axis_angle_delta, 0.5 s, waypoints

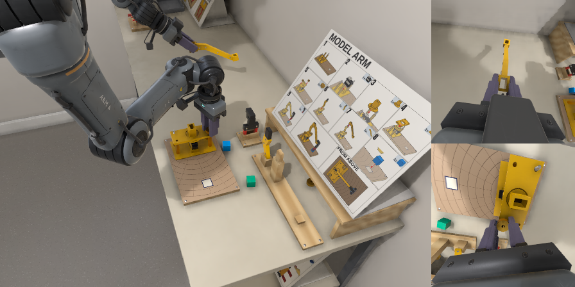R 353 45 90, 0 0 -100, -37 93 0, 25. L 393 398 180, 74 -9 -67, -12 -99 0, 22. Base. Camera 140 -680 793, 21 67 -71, 95 -30 1

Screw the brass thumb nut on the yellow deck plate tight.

right position: 0.0 0.0 0.0; rotation: 0.06 -0.04 -1.00 4.2; gripper: 4.0
left position: -0.1 0.0 0.1; rotation: -0.37 -0.93 -0.06 0.1; gripper: 0.0
base: 0.0 0.0 0.0
